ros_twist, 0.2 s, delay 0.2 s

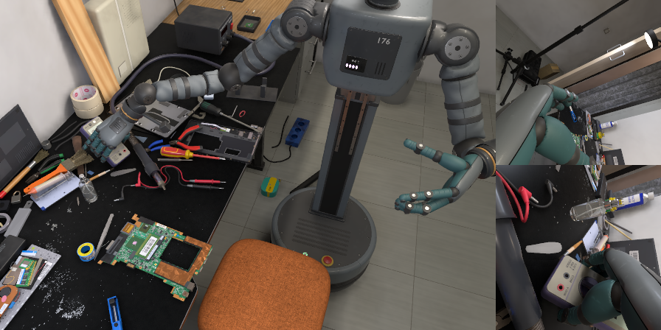R 336 -671 34, -13 -49 -86, 97 -24 -1, 57, tips 20 13 127, 24 89 127, 2 79 130, -13 82 122, -33 110 99. L 466 114 360, 7 -100 4, -96 -6 27, 96, tips 15 12 123, 21 -105 124, 4 -106 125, -13 -107 122, -28 -104 102. Camera 1020 -11 907, -64 -21 -74, -32 95 1

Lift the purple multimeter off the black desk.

right_twist: {linear: {x: 0.064, y: 0.152, z: 0.168}, angular: {x: -0.13, y: 0.11, z: 0.55}}
right_gripper: {position: 0.041}
right_thumb: {thumb_x: 0.000, thumb_y: 0.000, thumb_z: 0.000}
right_index: {index_x: 0.000, index_y: 0.000, index_z: 0.000}
right_middle: {middle_x: 0.000, middle_y: 0.000, middle_z: 0.000}
right_ring: {ring_x: 0.000, ring_y: 0.000, ring_z: 0.000}
right_little: {little_x: 0.000, little_y: 0.000, little_z: 0.000}
left_twist: {linear: {x: -0.011, y: -0.085, z: -0.015}, angular: {x: 0.35, y: -0.44, z: -0.17}}
left_gripper: {position: 0.088}
left_thumb: {thumb_x: 0.001, thumb_y: -0.035, thumb_z: 0.007}
left_index: {index_x: 0.000, index_y: 0.014, index_z: 0.004}
left_middle: {middle_x: 0.000, middle_y: 0.000, middle_z: 0.000}
left_ring: {ring_x: 0.000, ring_y: 0.009, ring_z: 0.000}
left_little: {little_x: 0.000, little_y: 0.005, little_z: 0.002}
